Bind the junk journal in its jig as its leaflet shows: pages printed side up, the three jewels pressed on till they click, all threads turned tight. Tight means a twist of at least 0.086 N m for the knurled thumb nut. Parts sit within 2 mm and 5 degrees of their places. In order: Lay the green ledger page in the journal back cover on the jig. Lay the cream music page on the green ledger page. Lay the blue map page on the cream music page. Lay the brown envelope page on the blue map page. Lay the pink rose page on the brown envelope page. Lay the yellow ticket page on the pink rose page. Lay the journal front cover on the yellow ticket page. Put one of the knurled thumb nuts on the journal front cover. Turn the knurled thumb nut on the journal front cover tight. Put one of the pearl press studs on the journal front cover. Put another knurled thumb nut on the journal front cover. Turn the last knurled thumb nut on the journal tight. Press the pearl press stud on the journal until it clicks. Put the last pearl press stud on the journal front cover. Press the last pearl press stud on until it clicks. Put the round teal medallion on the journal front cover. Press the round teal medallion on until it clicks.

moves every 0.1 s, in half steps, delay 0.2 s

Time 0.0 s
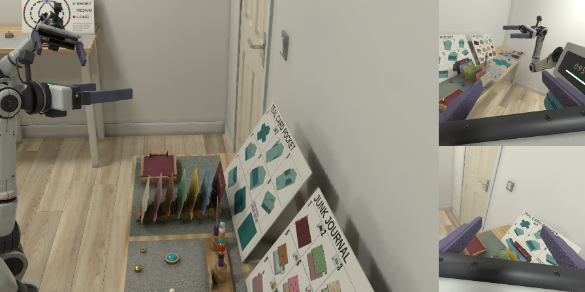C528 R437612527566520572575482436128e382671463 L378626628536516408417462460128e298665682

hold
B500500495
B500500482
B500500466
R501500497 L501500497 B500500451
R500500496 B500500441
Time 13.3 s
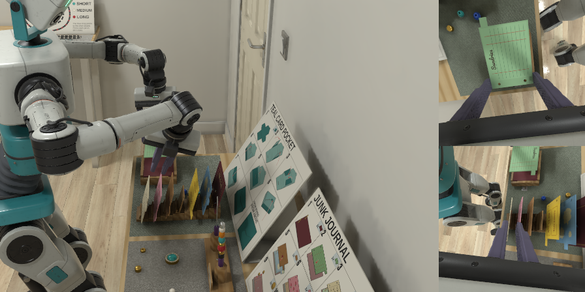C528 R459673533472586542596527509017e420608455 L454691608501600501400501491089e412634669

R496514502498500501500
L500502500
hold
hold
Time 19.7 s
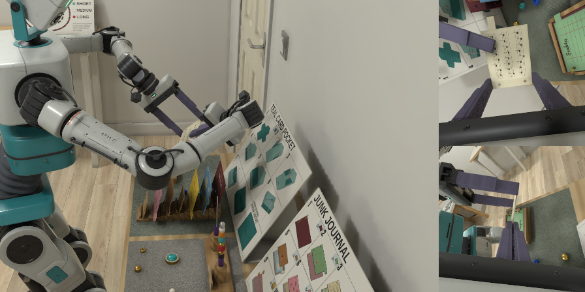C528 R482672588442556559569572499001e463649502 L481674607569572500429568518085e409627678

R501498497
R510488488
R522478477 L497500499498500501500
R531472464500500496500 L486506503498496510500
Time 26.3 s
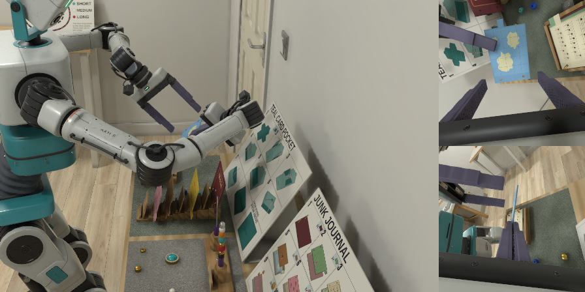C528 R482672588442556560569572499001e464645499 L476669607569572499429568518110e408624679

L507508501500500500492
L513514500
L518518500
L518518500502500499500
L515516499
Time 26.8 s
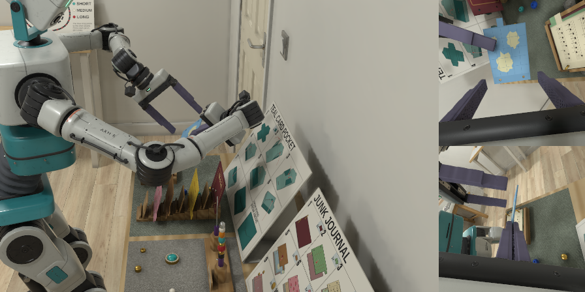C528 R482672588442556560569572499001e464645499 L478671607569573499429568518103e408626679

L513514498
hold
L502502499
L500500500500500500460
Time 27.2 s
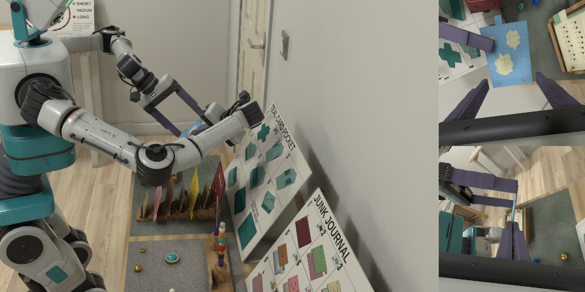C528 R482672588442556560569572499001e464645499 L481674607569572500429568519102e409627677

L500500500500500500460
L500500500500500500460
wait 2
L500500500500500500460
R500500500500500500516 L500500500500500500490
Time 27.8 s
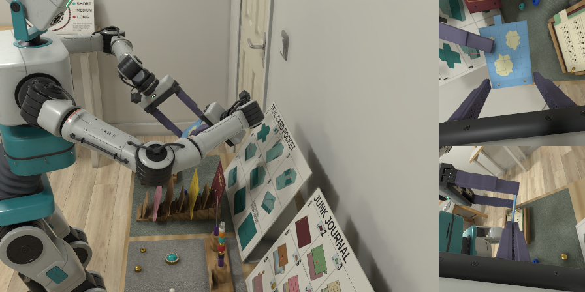C528 R482672588442556560569572499001e464645499 L481674607569572500429568519087e409627677

L500500500500500500490
L500500500500500500490
hold
R502498499
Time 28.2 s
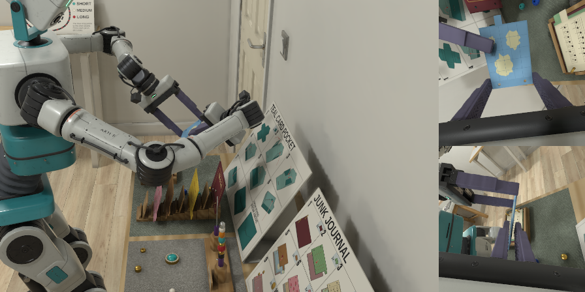C528 R482672588442556560569572499017e464645499 L481674607569572500429568519087e409627677

R512488489
R522478477 L498500501498500501500
R527472461499500498500 L486506503498496510500
R525470447498498492500 L474512506497492521500
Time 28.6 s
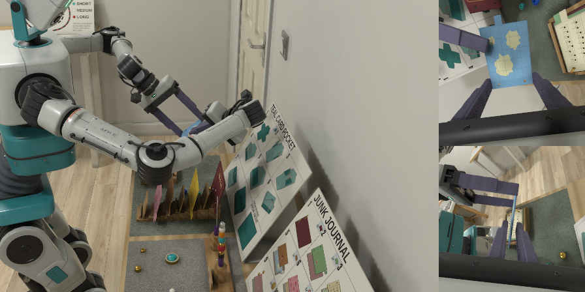C528 R485670585442556560569572499017e465643499 L481674607569572499429568519087e409627678

R509482435496494484500 L468514507496490527500
R491494426494492479500 L462516508495490530500
R481500424494492476500 L458516510496490531500
R480502425494492476500 L460516509497490533500
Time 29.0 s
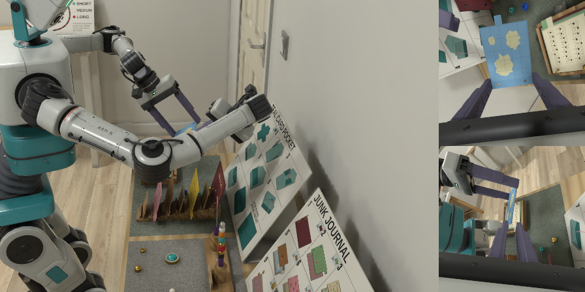C528 R487665571447564556577564500017e462639491 L474677608554584501416553512087e409626677

R481502422493490477500 L459516507497488533500
R481502422493490477500 L459514507496488531500
R481502424494490476500 L458514506496490531500
R481502424494490476500 L458514506496490531500
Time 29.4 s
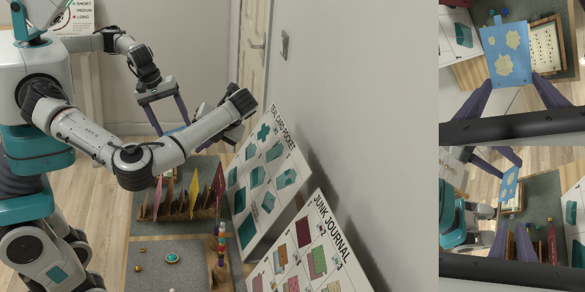C528 R482666554457575550588548502017e453634477 L465681610531595502405531503087e410626675

R482502426494490476500 L459518507496490531500
R482506429494490479500 L462524508495490530500
R480524447495492482500 L470542507497492524500
R478544471496496488500 L478558505499494516500
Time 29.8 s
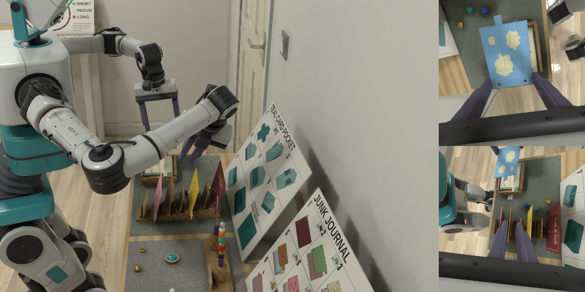C528 R478667537469585543595531507017e440627464 L456685612508600501400508495087e411629674

R482548491497498495500 L487560502499496507500
R487538502 L498550501
R493520504 L500530500500500500500
hold
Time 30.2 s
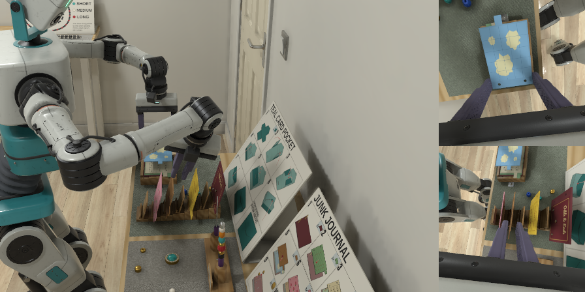C528 R474676534473587541596526509017e433623460 L453697613500600500400500491087e410635674

hold
hold
R496520505 L501502502
R489542510 L501506502
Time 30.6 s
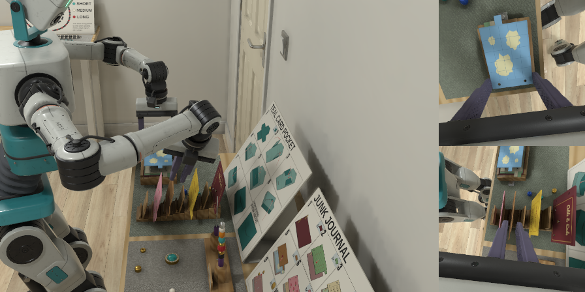C528 R474677534473587541596526509017e433622459 L453698613500600500400500492087e410636674

R486550512 L500510500
R486550512 L500512500
R485548510 L500514500
R488542508 L500518500
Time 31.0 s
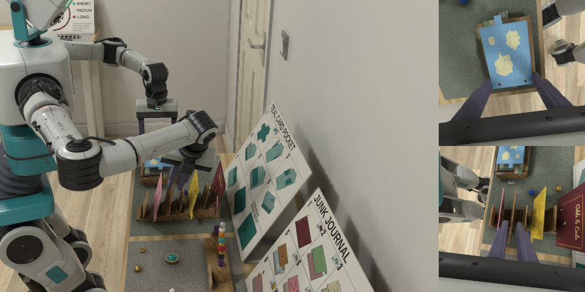C528 R471687537473587541596526509017e433623459 L453700613500600500400500492087e410637674

R494524505 L500520500
L500520500
L500520500
hold
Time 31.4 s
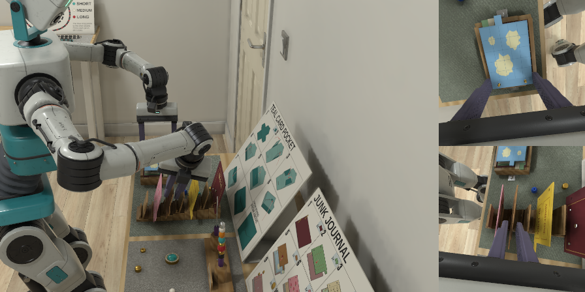C528 R469693538473587541596526509017e433623459 L453703613500600500400500492087e409638674

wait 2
L500512500
L500506500
L502504499
hold
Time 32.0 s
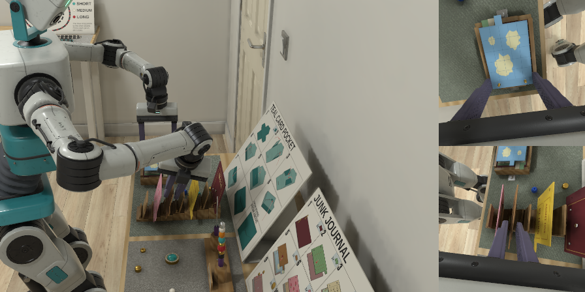C528 R469693538473587541596526509017e433623459 L453703613500600500400500492087e409638674

L501502497
hold
L501506497
L500506500
L501506502
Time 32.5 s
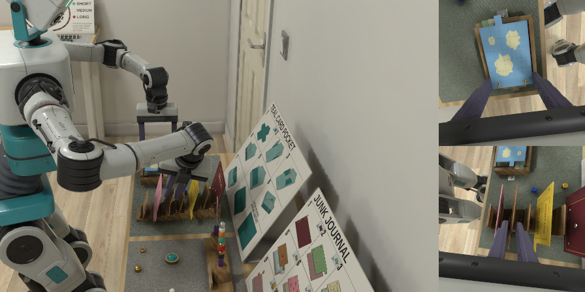C528 R469693538473587541596526509017e433623459 L453703612500600500400500492087e410638673

L499508503
L498508501
L500504500
L500502500
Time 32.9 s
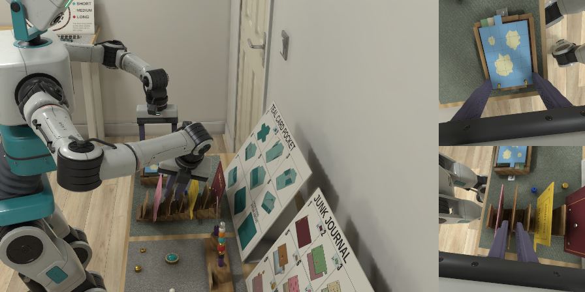C528 R469693538473587541596526509017e433623459 L453705613500600500400500492087e409639674

hold
hold
hold
R500500500500500500483 L500500500500500500517
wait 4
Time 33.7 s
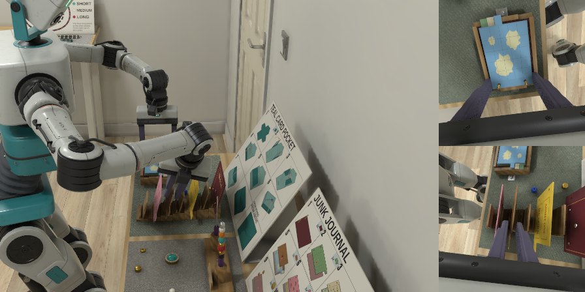C528 R469693538473587541596526509011e433623459 L453705613500600500400500492093e409639674

hold
R504486500 L500486500e500500500
R512460501 L500460500
R517436511 L504438500501502497500
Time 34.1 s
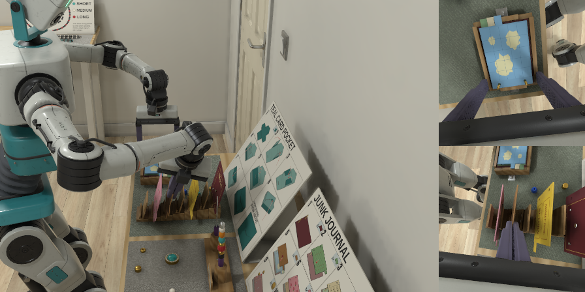C528 R469691538473587541596526509001e433623459 L453704613500600500400500492104e409639674

R520422530 L513424498502504490500
R519422551502502504500 L520430494503506480500
R520430566504504512500e564536550 L529450494504510473500
R518454579506506520500e570534563 L535464493503510471500
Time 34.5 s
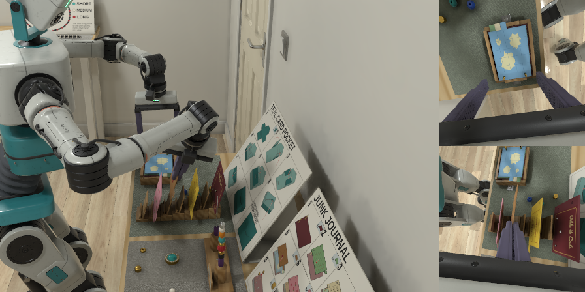C528 R474675544472587542596527508001e439627463 L455689612508600501401508495104e410631674

R515486587507510528500 L535470493504510469500
R513504588507512532500 L534472492504510469500
R513508588508512534500 L534472492504512469500
R514508589508512534500 L532470493504512469500
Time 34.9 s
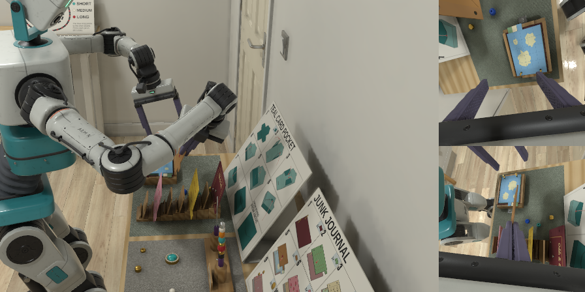C528 R477670562459578548589545504001e454636478 L463682610532595503405532503104e410627676

R515510587507512532500 L532468493504510469500
R514508580508512529500 L532468493502510470500
R513506570506512526500 L532468493502510470500
R508504547505508518500 L529470492503510471500
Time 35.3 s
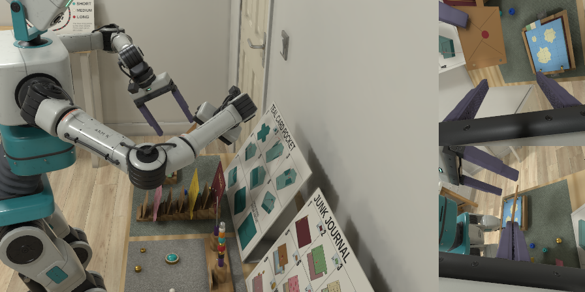C528 R481672583444560557573568500001e462643494 L471674608556583501418556513104e409625678

R504502521 L525474492504510473500
L517480494502506481500
L508492498501502493500
hold
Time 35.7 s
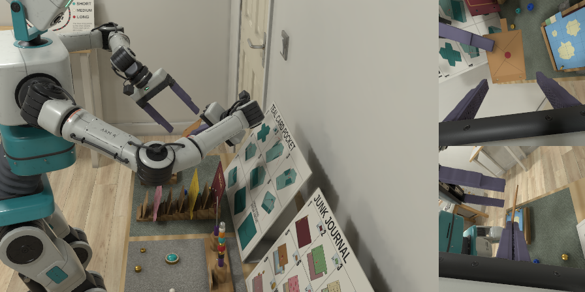C528 R482672588442556559569572499001e464645499 L476669607569573499429568518104e408624679

hold
L499500498
hold
hold
hold
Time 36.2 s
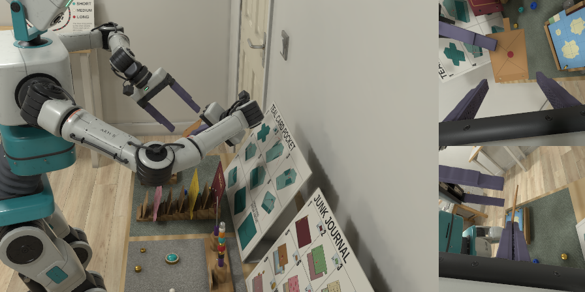C528 R482672588443556559569572499001e464645499 L476669607569572499429568518104e408624679

hold
L506508499500500500494
L513514500
L518518500
L520518499
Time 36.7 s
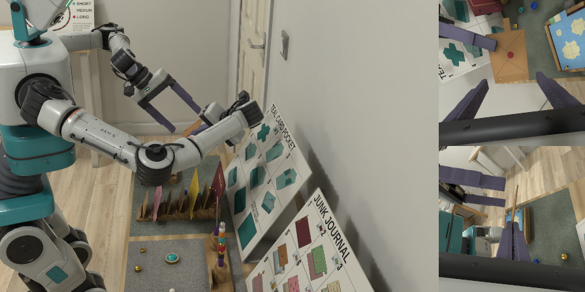C528 R482672588443556559570572499001e464645499 L477670607569572499429568518104e408625679

L517516498
L513514498
L506508499
hold
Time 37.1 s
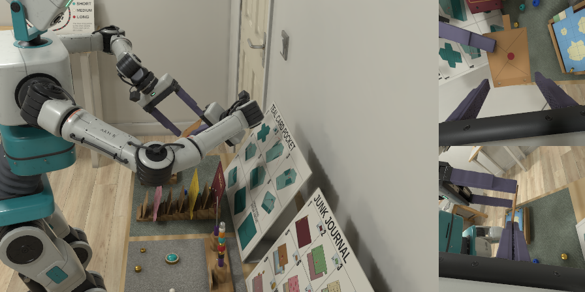C528 R482672588443556559570572499001e464645499 L481674606569572499429568518098e409627677

hold
L500500500502502499460
L502500499502500499460
L500500500500500500460
L500500500
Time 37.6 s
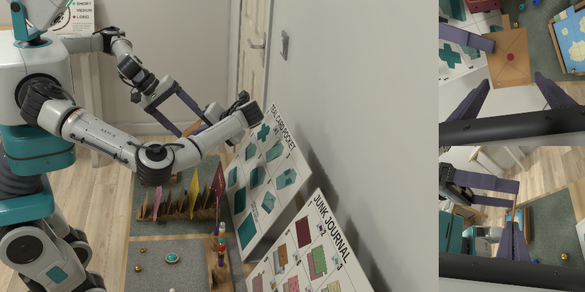C528 R482672588443556559570572499001e464645499 L481674606569572499429568519098e409627677

L501500502500500500460
L500500500500500500490
R500500500500500500516 L500500500500500500490
L500500500500500500490
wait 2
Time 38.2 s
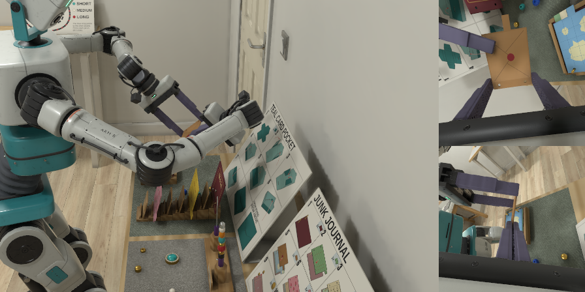C528 R482672588443556559569572499001e464645499 L482674606569572499429568519083e409627677

hold
hold
R505494493
R517482480
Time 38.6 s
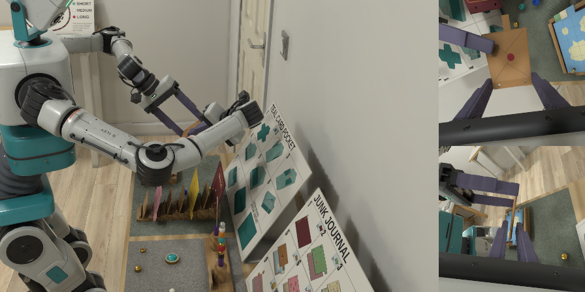C528 R482672588443556559569572499017e464645499 L482674606569572499429568519083e409627677

R526472467 L492502502498498505500
R525470452500498496500 L479508504497494515500
R511476438498496487500 L469514509497492524500
R488490428494494480500 L463516510497490529500
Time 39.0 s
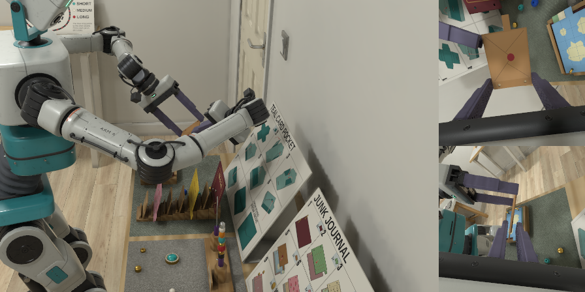C528 R487666579444558559571570500017e464642498 L479676607563577500424563516083e409627677

R473498424493492477500 L459516507496488531500
R470500423494490476500 L459516507497488533500
R471502425495490478500 L459516507496490531500
R471502425495490478500 L459516507496490531500
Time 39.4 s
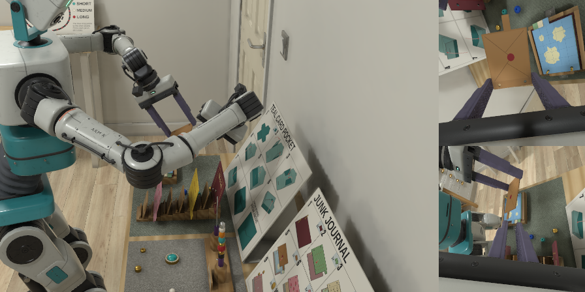C528 R482666564451569554582558501017e457637483 L471679609546589502411545509083e410626676

R470500423493490477500 L459514507496490531500
R470500423493490477500 L459514507496490531500
R471500425494490476500 L459516507496488531500
R471500425495492478500 L459518507496488531500
